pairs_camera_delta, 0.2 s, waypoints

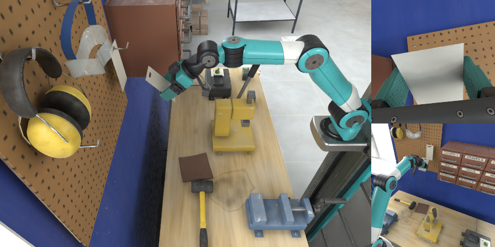R -65 -124 886, -72 47 51, -2 73 -69, 80. Camera 1090, -4 -69 -72

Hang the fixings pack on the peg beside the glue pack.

position x=-1 y=-15 z=-16 grip=-3
